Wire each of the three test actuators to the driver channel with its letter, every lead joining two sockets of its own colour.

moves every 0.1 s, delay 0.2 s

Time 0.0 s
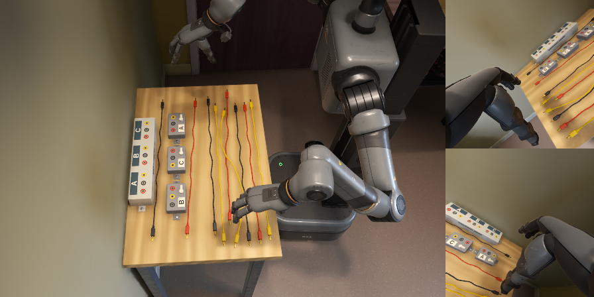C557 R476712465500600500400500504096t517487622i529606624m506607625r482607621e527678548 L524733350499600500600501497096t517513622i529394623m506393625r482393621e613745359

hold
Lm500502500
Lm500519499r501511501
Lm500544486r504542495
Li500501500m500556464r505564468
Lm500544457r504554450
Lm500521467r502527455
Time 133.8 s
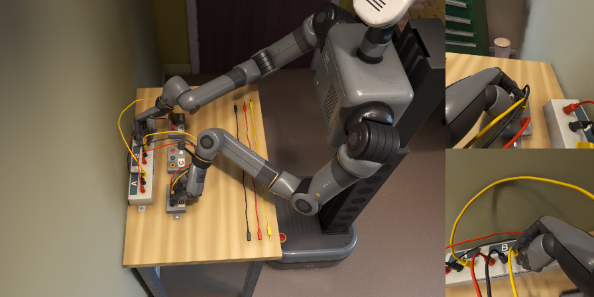C557 R432779432492573432407519531000t508537622i524552624m506545564r486543556e536751502 L461783385430571498474477594000t507461622i524447624m506455563r486458556e566765374

R496512498501491499500t512528489 L495509496500507499500
R496513498501490499500 L495509497500508499500
R496513499500490498500 L495510497500508499500
R496513499500491498500
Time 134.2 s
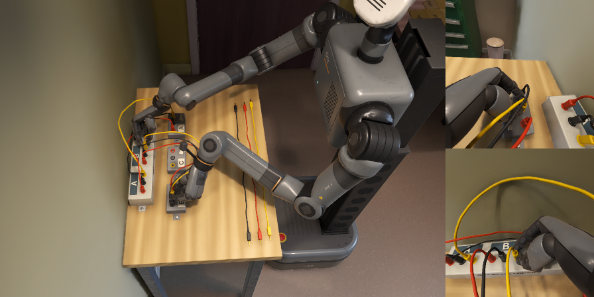C557 R432779432502573432404519518000t508537622i524552624m506545564r486543556e533748503 L461783385430571505484477596000t507461622i524447624m506455563r486458556e569766370

R496513499501491499500 L495510498500502498500
hold
R497513499501498499500
hold
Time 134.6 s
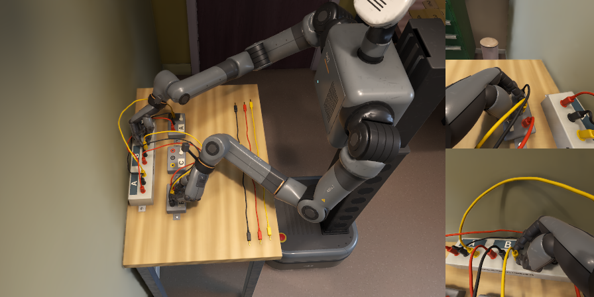C557 R432779432511573433402519505000t508537622i524552624m506545564r486543556e530745504 L461783385430571509489477597000t507462622i524447624m506455563r486458556e569766369

hold
hold
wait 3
R499507499t511525490i498478488 L497505499t512474490i498522488e500500496
R500502500501501499500t511522493i499481491 L500500500500500499500t512478492i499519491e499500498
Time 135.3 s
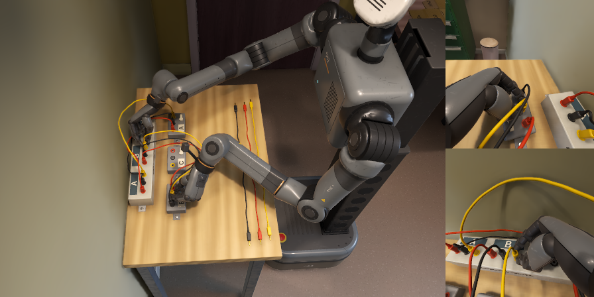C557 R432779432512573433402520504000t508537622i524552624m506545564r486543556e530745504 L461783385430571509489477597000t507462622i524447624m506455563r486458556e569766369

R501502500501508499500t510518494i498483492 L499500501500493499500t511481494i499516493e495499507
R502502500500515500500t510517495i499485493 L499501501500487499500t511483495i499515493
R503503499500518501500t510515496i499486494 L499502501500484500500t511484496i499514494
R502503499500517500500i499487494 L499502502500484500500i499513494
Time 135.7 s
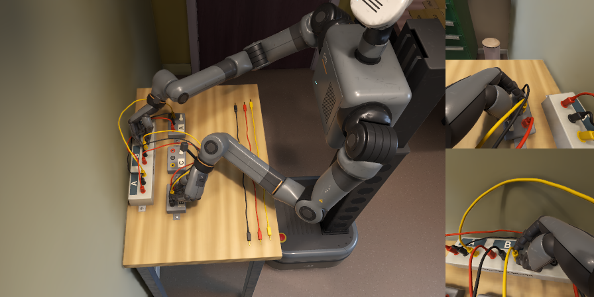C557 R432779432509574433403521509000t508536622i524552624m506545564r486543556e531746504 L461783385431572506485477596000t507462622i524447624m506455563r486458556e568766370

R501503498500511500500t510514497i499488495 L499501501500490500500t511485496
Lt510485496i499513495
Li499512495
Rt509514496i499488495 Lt510486496
